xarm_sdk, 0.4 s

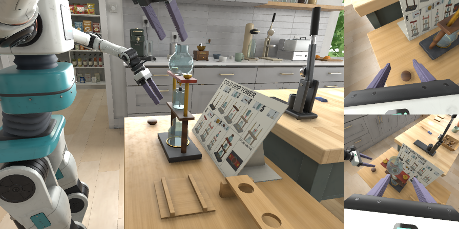R 453 -140 447, 53 31 -79, 50 -87 0, 80. L 501 221 135, 51 -24 -83, -44 -90 0, 80. Base. Camera 246 -810 448, 29 89 -35, 95 -30 3
right.set_servo_cartesian([452.9, -140.4, 447.0, -179.7, -38.0, 29.8])
right.set_gripper_position(532)
left.set_servo_cartesian([501.2, 221.3, 134.8, -180.0, -34.3, -25.8])
left.set_gripper_position(531)
base.move(0.0, 0.0, 0.0)

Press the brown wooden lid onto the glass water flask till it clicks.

right.set_servo_cartesian([422.2, -193.3, 453.0, -179.7, -38.0, 30.9])
left.set_servo_cartesian([447.4, 238.3, 76.2, -180.0, -33.0, -24.6])
left.set_gripper_position(551)
base.move(-0.1, 0.0, 0.0)
